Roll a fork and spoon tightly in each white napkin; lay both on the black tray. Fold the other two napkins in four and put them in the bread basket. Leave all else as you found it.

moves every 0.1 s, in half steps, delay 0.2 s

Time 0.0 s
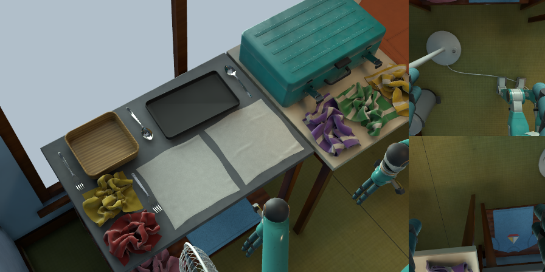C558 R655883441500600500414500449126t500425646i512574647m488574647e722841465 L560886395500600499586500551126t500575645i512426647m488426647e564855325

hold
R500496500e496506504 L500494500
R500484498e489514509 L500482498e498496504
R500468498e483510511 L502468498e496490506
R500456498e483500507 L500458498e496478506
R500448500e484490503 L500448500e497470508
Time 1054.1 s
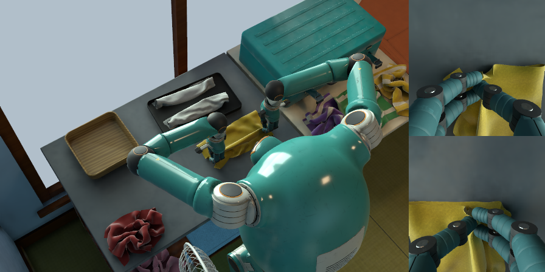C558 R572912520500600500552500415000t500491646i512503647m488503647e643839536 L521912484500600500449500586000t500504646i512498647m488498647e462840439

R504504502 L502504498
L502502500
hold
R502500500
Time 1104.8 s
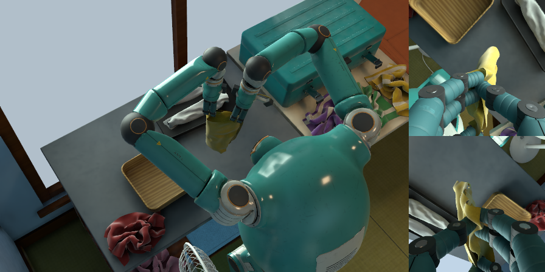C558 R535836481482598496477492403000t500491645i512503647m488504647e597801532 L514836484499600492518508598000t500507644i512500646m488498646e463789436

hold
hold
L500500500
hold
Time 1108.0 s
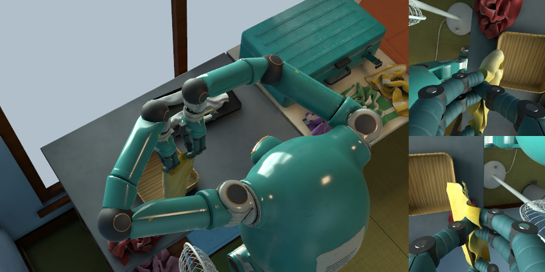C558 R500832446497597476559483421000t500491645i512503647m488504647e558801500 L483832432511598486438517577000t500506644i512499646m488499645e455790369

hold
hold
hold
hold
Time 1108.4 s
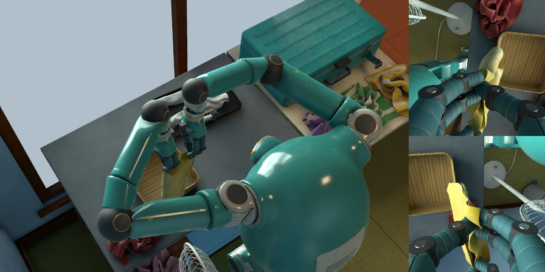C558 R500832446496597476558483421000t500491645i512503647m488504647e558801500 L483832432511598486438517576000t500506644i512499646m488499645e455790369

hold
hold
hold
hold
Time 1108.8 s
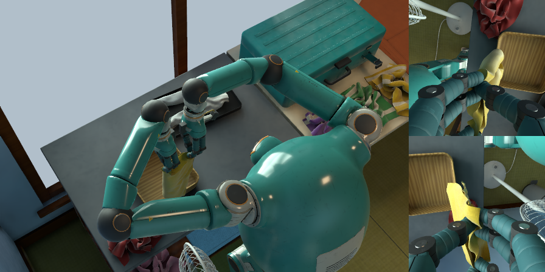C558 R500832446496597476558483421000t500491645i512503647m488504647e558801500 L483832432511598486438517576000t500506644i512499646m488499645e455790369

hold
hold
hold
hold
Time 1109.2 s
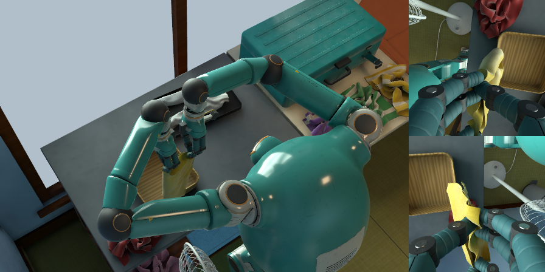C558 R500832446496597476558483421000t500491645i512503647m488504647e558801500 L483832432511598486438517576000t500506644i512499646m488499645e455790369

R502500498 L500500498
R509500489496500498500e502496502 L507500488496500498500
R518502479494500496500 L516502477494500496500
R522506474492500493500 L520506471492500493500
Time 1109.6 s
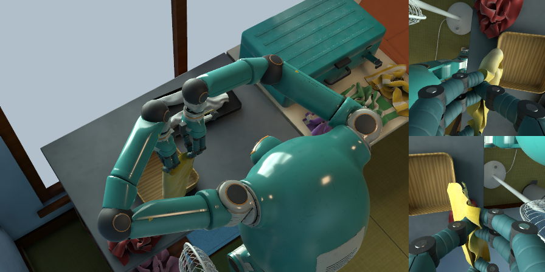C558 R500832446497597476558483421000t500491645i512503647m488504647e558801500 L483832432511598486438517576000t500506644i512499646m488499645e455790369

R522510472488500493500 L522510472491500491500
R516516479490500493500 L516516479490500493500
R509522491494500496500 L507524488494500496500
R504534496 L502534494
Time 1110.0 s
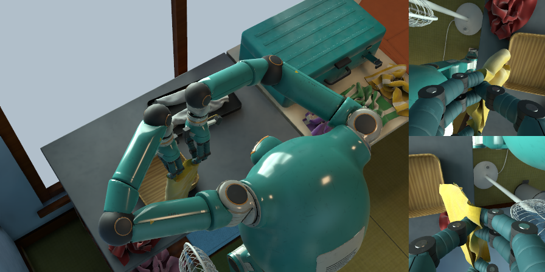C558 R504833441500596471558476422000t500491645i512503647m488504647e558803501 L487833426515597481439524575000t500506644i512499646m488499645e456790367

R502544498 L502542496
R502548498 L500548498
R500546502 L498546502
R498542506502500500500 L496542506502500502500
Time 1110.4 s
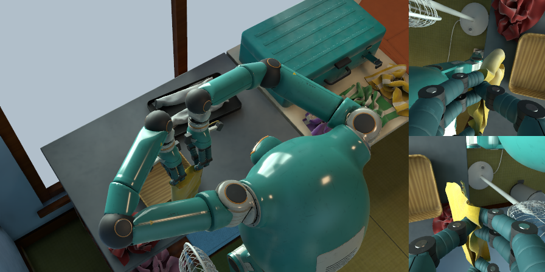C558 R505840439502595468557473423000t500491645i512503647m488504647e558808502 L488840424517596479439527575000t500506644i512499646m488499645e456791365

R493534510504500502500 L491534509504500502500
R487522517506500504500 L487522517506500504500
R484512525506502504500 L482510523508498507500
R477504532508502507500 L478504530508498507500
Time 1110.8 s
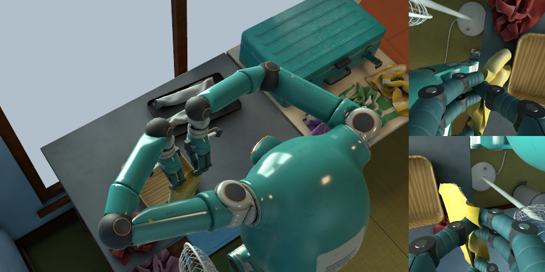C558 R505849440501595469557474422000t500491645i512503647m488504647e559814503 L487849425516597480439526575000t500506644i512499646m488499645e456793365

R473502536508500507500 L473502536508500507500
R473504538508500505500 L473504538508500507500
R473506538508500505500e502486502 L473504536508500507500
R475506536508500507500 L473506534508500507500e495500518
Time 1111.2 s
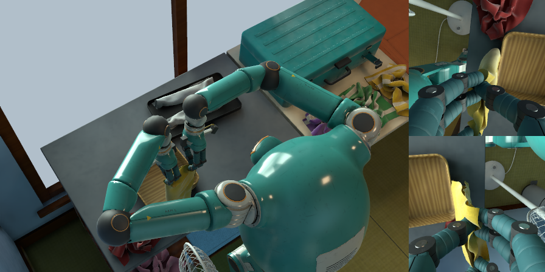C558 R500851446497597474558480421000t500491645i512503647m488504647e559813504 L483851432512598485438519576000t500506644i512499646m488499645e454793369

R477508534508500507500 L475508532506500504500e495498516
R477510532506500504500 L475510532506500504500e495500518
R475512532506500504500 L475512532506500506500
R476514530508500505500 L475514532506500506500
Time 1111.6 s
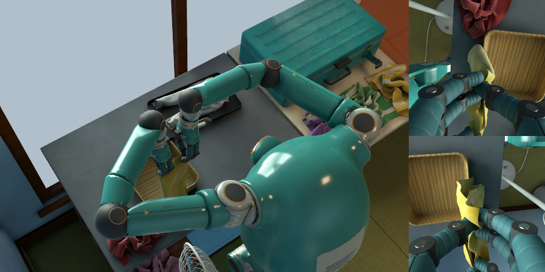C558 R494852454494598479559487420000t500491645i512503647m488504647e560811504 L477852439508599490438513577000t500506644i512499646m488499645e453794373

R478514530508500505500 L478514530506498504500
R478516530506500504500 L478516530506498504500
R478516530506500504500 L478516530506500504500
R478518530506500504500 L478518530506500504500
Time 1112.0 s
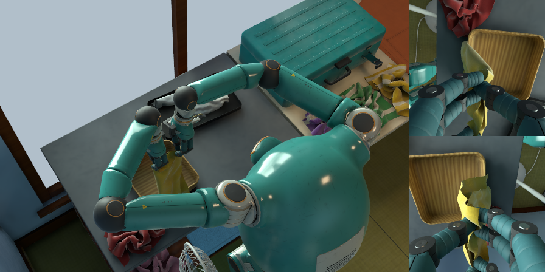C558 R489855461491598484559492420000t500491645i512503647m488504647e559812504 L472855446505600493437508577000t500506644i512499646m488499645e451795377

R478518530506500504500 L478518528506500504500
R480520531506500504500 L478518528506500504500
R480520529 L478520528506500504500
R480522529506502502500 L478522528506500504500
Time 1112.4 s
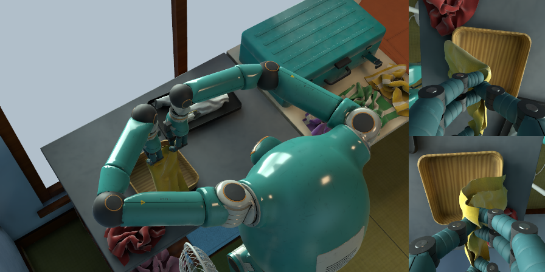C558 R484859468488598487559497420000t500491645i512503647m488504647e559813503 L467859453502600497437503578000t500506644i512499646m488499645e450797382

R480524529506502504500 L478522528506500504500
R480524529506500504500 L480522527504500504500
R480524529506500504500 L480524527504498504500
R480524527506500504500 L480526527506498504500
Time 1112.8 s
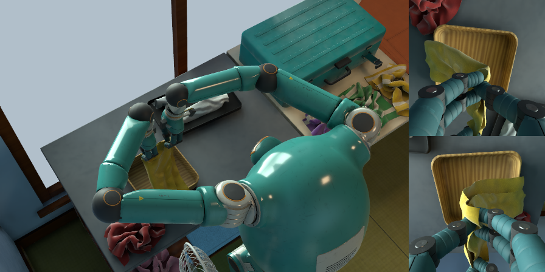C558 R480864474485599491559502419000t500491645i512503647m488504647e558815502 L462864459499600501437498578000t500506644i512499646m488499645e449799385

R482526527506500504500 L480526525506500504500
R482528525506500504500 L482526525506500504500
R482528523506500504500 L482526523506500504500
R486522519 L484522519506500504500
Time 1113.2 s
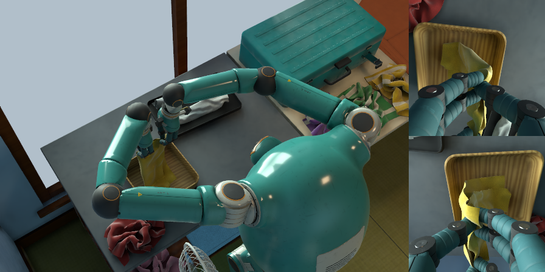C558 R476869480483598495559506420000t500491645i512503647m488504647e557817501 L458869465496600504437494577000t500506644i512499646m488499645e448802389

R491516513504500502500 L489518513
R495508508 L496510506502500502500
hold
R500500500 L500498500
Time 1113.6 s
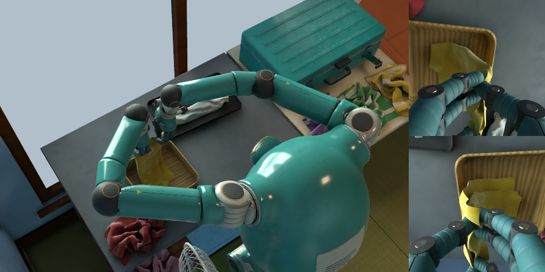C558 R472874484481598498559510420000t500491645i512503647m488504647e556820500 L455874469494600508437490577000t500506644i512499646m488499645e447804392

R500500500
hold
hold
hold
R502486496498500500500 L502486494498498498500
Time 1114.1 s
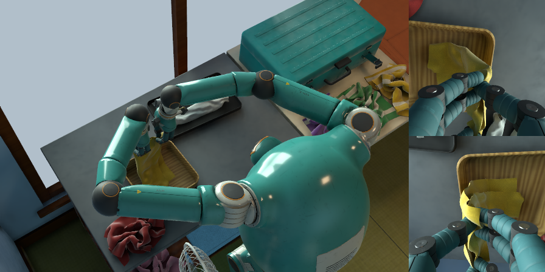C558 R472874484480598498559510420000t500491645i512503647m488504647e556820500 L455874470493599508437490577000t500506644i512499646m488499645e447804392

R507470492496500498500 L507470488e505480492
R511454489496500498500 L511454487496498498500
R515448485496500496500e504466504 L513448483494498496500
R515446483494502496500e504466502 L515446483494498496500
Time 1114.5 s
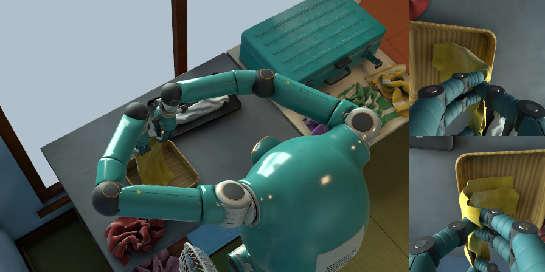C558 R473870483481598497559509420000t500491645i512503647m488504647e557818500 L456870468494600507437491577000t500506644i512499646m488499645e447802391

R515446483494502496500e504470502 L515446483496498496500
R519446483494504498500e508472507 L517446485496500496500
R523448484496506498500 L519446485496504496500
R527442484498508498500 L525442486496506498500
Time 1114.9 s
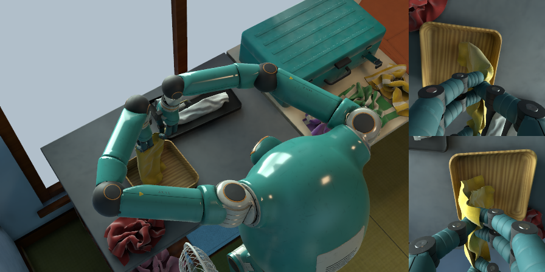C558 R476858479483598493558504419000t500491645i512503647m488504647e557812501 L459858465497600504436495576000t500506644i512499646m488499645e449798389

R531442484498510498500 L529442486496506498500
R535440487498510498500 L533440489498506498500
R539446487498510498500 L535444493498508498500
R541454489498512498500 L534454497498508500500
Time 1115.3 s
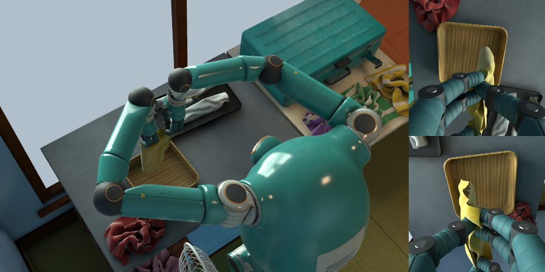C558 R482846476484598493553503415000t500491645i512503647m488504647e560806503 L465846462499600502439498579000t500506644i512499646m488499645e450794388

R543462493498512498500 L536462503498508500500
R540476497498514498500 L533476509498510498500
R540488499498516498500 L531488514498512498500
R542496501498518498500 L533496519498516500500
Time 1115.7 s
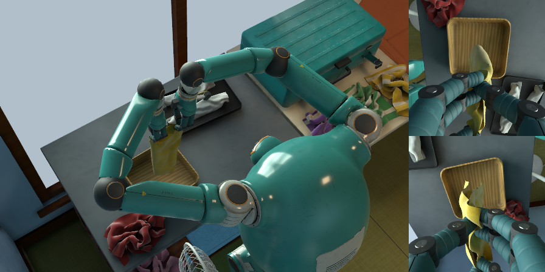C558 R491837474484598493545501411000t500491645i512503647m488504647e564801508 L472837462499600501444499583000t500506644i512500646m488498645e451791390

R546500506498522500500e530496532 L538500523500520500500
R550500508498524500500 L542500527500522500500
R553500510500524498500 L546500530500522500500
R553500510500524498500 L548498532500522500500e506494549
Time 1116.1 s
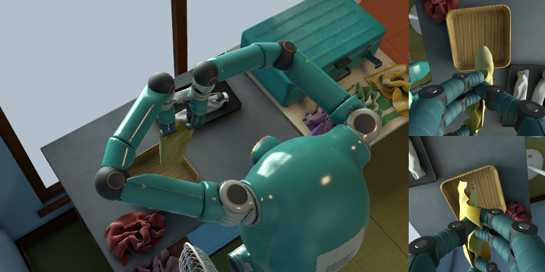C558 R500836474483598494532500405000t500491645i512503647m488504647e570800514 L480836466500600500455500589000t500506644i512500646m488498646e451790397

R555500512500524498500 L550500534500522500500e510490551
R557500514498524500500 L553500536500522500500
R559500517498522500500 L555500536500522500500
R559500519500522498500 L557502537500522498500
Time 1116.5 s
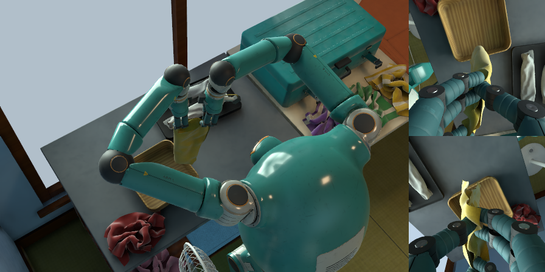C558 R512836477482598498514500401000t500492645i512503647m488504647e577800521 L491836473500600500471500596000t500506644i512500646m488498646e452789408

R557498518500524498500 L555500536500522498500
R555500520500524498500 L555500536500522500500
R554500522500524498500 L555500536500522500500
R552500524500524498500 L555500538500522500500
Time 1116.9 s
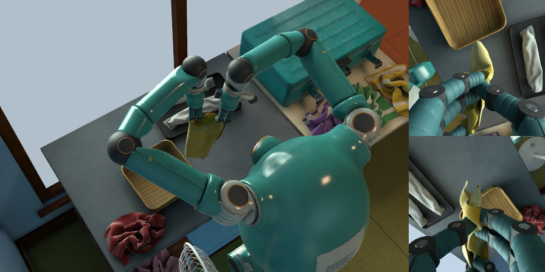C558 R525836481482598500497500400000t500492645i512503647m488504647e587800527 L503836481500600499487501599000t500506644i512500646m488497646e456789422

R550500524500524500500 L555500536502522500500
R546500524500522500500 L551500536502522500500
R540500523500520498500 L546500532500520498500
R523500514500514498500 L529500520500512498500
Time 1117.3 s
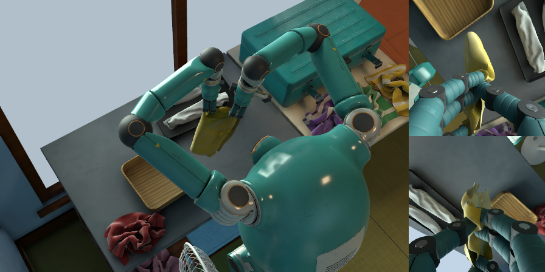C558 R536836486483598504479500402000t500492645i512502646m488504647e596799532 L515836488500600500503500600000t500506644i512500646m488497646e462789434

R508500505
hold
hold
hold
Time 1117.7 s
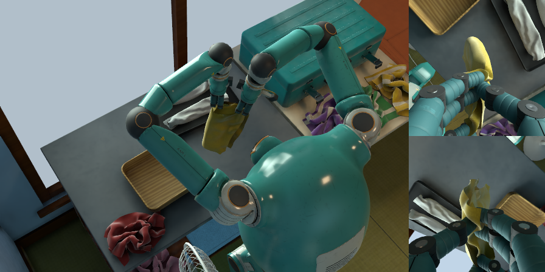C558 R540836488484598505471500404000t500492645i512502646m488504647e602799534 L520836492500600500511500599000t500506644i512500646m488496646e466789441

hold
hold
hold
hold
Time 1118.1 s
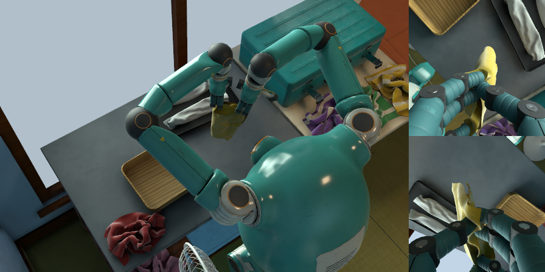C558 R540836488484599505471500404000t500492645i512502646m488504647e602799533 L520836492501600500510500599000t500506644i512500646m488496646e466789441

R515500509500508502500 L521500516500510500500e517492517
R533502521500516502500 L540502531500518500500
R542502527498520500500e549494512 L549502538500520502500
R542502527498522500500 L547504538500520502500
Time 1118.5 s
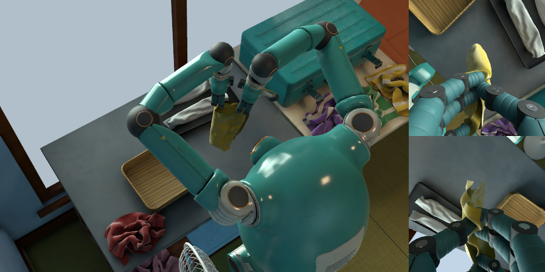C558 R542836489483598506468500405000t500492645i512502646m488504647e603799534 L522836494501600500515500599000t500506644i512500646m488496646e467788442

R538502523500522500500 L545502538500520500500
R536504523500520500500 L543504537500520500500
R536504525500520498500 L545504540500520500500
R538504525500520498500 L545504540500520498500
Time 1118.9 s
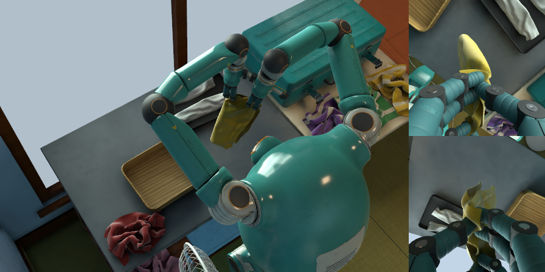C558 R551836495484598508453500412000t500492645i512502646m488504647e613799536 L533836502500600500530500595000t500506644i512500646m488496646e476788452

R538504525500520500500 L545506540502520500500
R536506523500520500500 L545506538502520500500
R538506523500520500500 L545506538502522500500
R538506525500522500500 L545506538502522498500
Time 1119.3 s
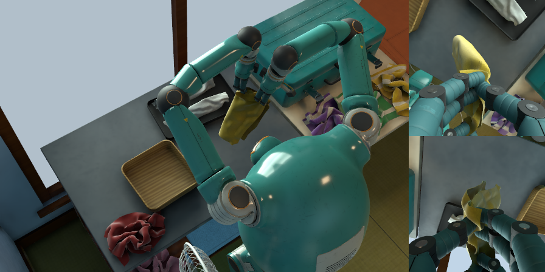C558 R559837500486598510440500420000t500492645i512502646m488504647e623799537 L542838511500600499544501590000t500506644i512501646m488496646e486789460

R536506525500522500500 L547506538500520500500
R536508525500520498500 L547508536500520500500
R538508525500518498500 L547508536502518500500
R538510525500518500500 L545510536502516500500
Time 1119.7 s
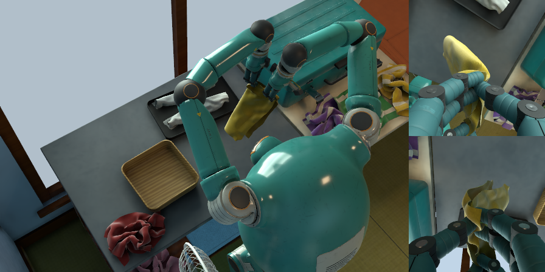C558 R567839506487598512428500430000t500492645i512502646m488504647e634799537 L552839519500600499557501582000t500505644i512499646m488496647e498791467

R536514527500516500500 L544514533500516500500
R536516527500514500500 L541518535502514500500
R536518527500514500500 L548520532502516500500
R536520525500516500500 L546520534502514500500
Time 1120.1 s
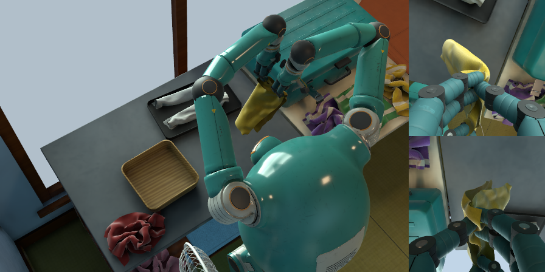C558 R575841511489598514420500439000t500492645i512502646m488504647e645801536 L562841526500600499567501574000t500505643i512499647m488496647e511793471

R531518520500512500500 L538516527500512500500
R521512516500508500500 L523514520500508500500t500480488
R509506509 L511506509
hold
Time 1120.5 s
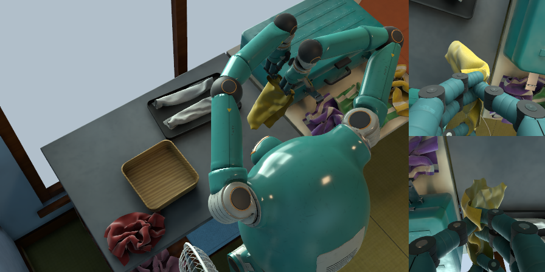C558 R583845516491598515415500447000t500492645i512502646m488504647e655802533 L571845532500600499574500567000t500504643i512499647m488495647e524796474

L500500500500500498500i500511493
hold
hold
hold
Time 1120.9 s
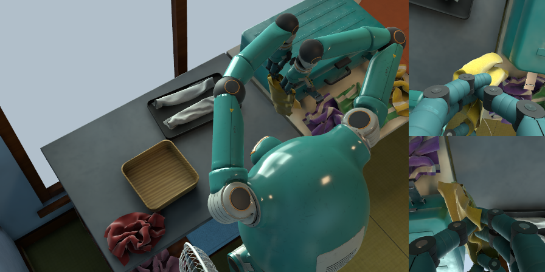C558 R583846517491598515415500448000t500492645i512502646m488504647e658802532 L572846533500600500575500566000t500503642i512508642m488494647e527796474

hold
hold
hold
hold
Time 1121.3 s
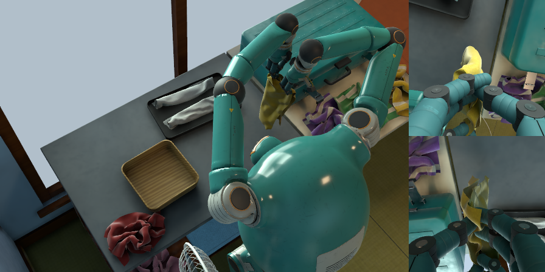C558 R583846517491598515415500448000t500492645i512502646m488504647e657802532 L572846533501600500575500566000t500503642i512508642m488494647e526796474

hold
hold
hold
hold
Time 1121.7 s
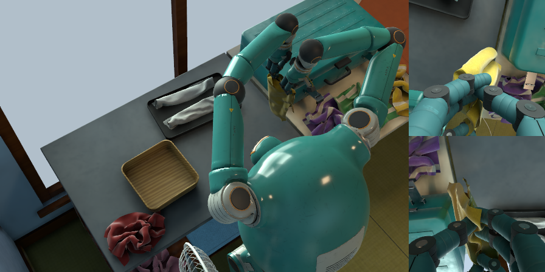C558 R583846517491598515415500448000t500492645i512502646m488504647e657802532 L572846533501600500575500566000t500503642i512508642m488494647e526796474

hold
hold
hold
hold
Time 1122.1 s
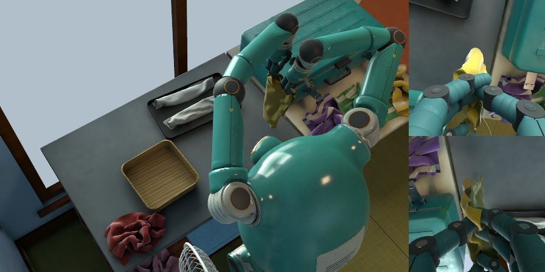C558 R583846517491598515415500448000t500492645i512502646m488504647e657802532 L572846533501600500575500566000t500503642i512508642m488494647e526796474

hold
hold
hold
hold
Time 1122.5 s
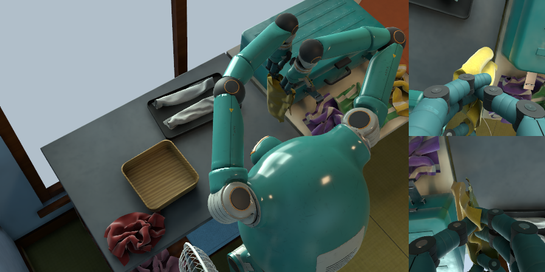C558 R583846517491598515415500448000t500492645i512502646m488504647e657802532 L572846533501600500575500566000t500503642i512508642m488494647e526796474

hold
hold
hold
hold
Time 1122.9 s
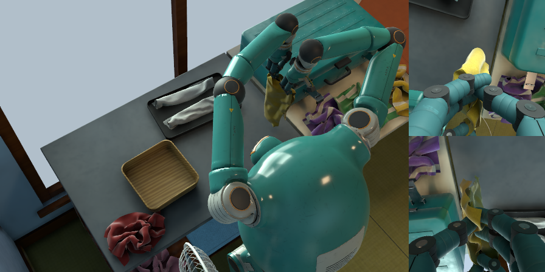C558 R583846517491598515415500448000t500492645i512502646m488504647e657802532 L572846533501600500575500566000t500503642i512508642m488494647e526796474

hold
hold
hold
hold
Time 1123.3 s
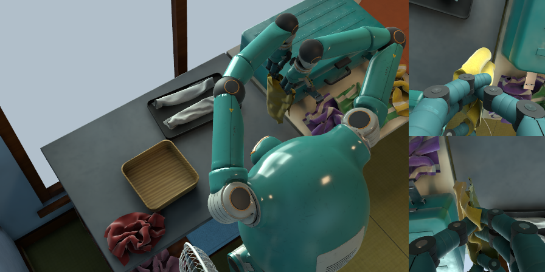C558 R583846517491598515415500448000t500492645i512502646m488504647e657802532 L572846533501600500575500566000t500503642i512508642m488494647e526796474

hold
hold
hold
hold
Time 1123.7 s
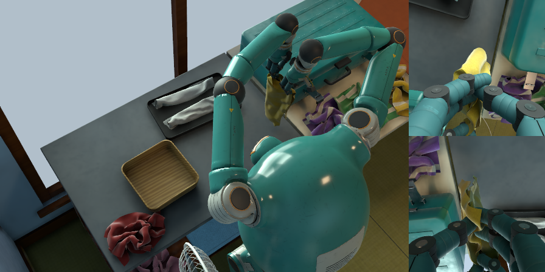C558 R583846517491598515415500448000t500492645i512502646m488504647e657802532 L572846533501600500575500566000t500503642i512508642m488494647e526796474

hold
hold
hold
hold
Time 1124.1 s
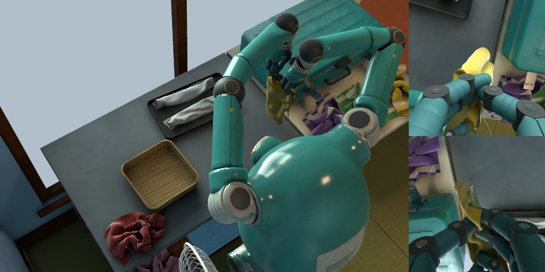C558 R583846517491598515415500448000t500492645i512502646m488504647e657802532 L572846533501600500575500566000t500503642i512508642m488494647e526796474

hold
hold
hold
R498514500 L498514500500504502500
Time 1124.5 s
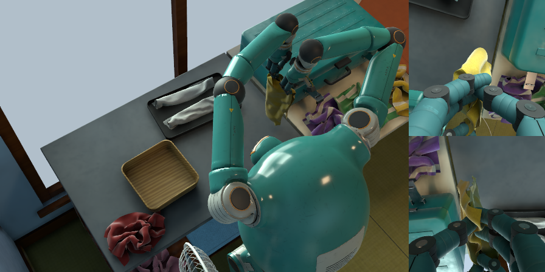C558 R583846517491598515415500448000t500492645i512502646m488504647e657802532 L572846533501600500575500566000t500503642i512508642m488494647e526796474

R496530498 L496530500500508502500
R490536495 L492538495500510500500
R485534491 L485534493500510500500
R473528484 L475526486
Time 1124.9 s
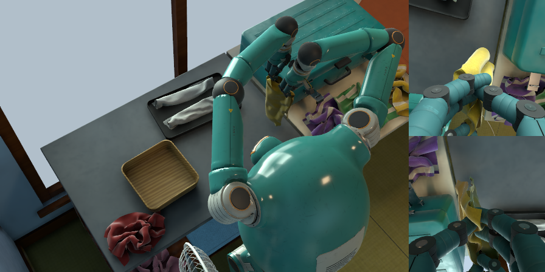C558 R583850516491598515415500448000t500492645i512502646m488504647e657804532 L572850533500600500577500563000t500503642i512508642m488494647e526798474

R465520479 L465520479
R458514473 L456516475
R452512470 L450514472
R450512470 L448512470
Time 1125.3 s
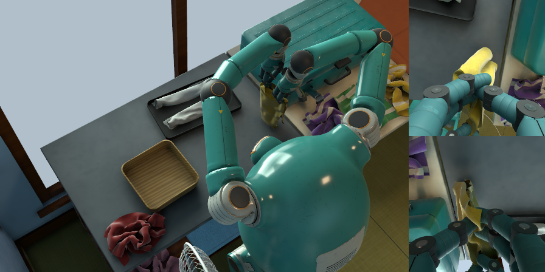C558 R577855513491598515415500448000t500492645i512502646m488504647e650808536 L566855529500600500580500560000t500503642i512508642m488494647e517800474

R450514470 L448514470
R454516470e431506507 L454516472
R458520473 L458520475
R464524475 L462524477498502500500
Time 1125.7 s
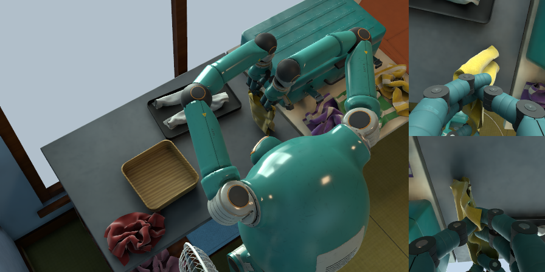C558 R566858507491598515415500448000t500492645i512502646m488504647e634810539 L555858523500600500580500561000t500503642i512508642m488494647e503802471

R466528477500500500500 L464528479
R465530479 L465530479
R465534479 L465532479
R467536479 L465536481500502500500
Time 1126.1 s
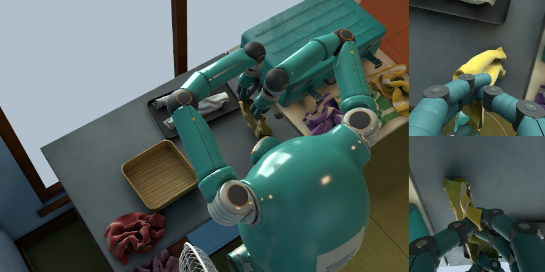C558 R558864501491598515414500448000t500492645i512502646m488504647e621813539 L547864518500600500580500560000t500503642i512508642m488494647e493804468

R467538479 L467538481
R467538479 L467540481500502502500
R469540480 L467540481
R469540480 L469540482500502500500
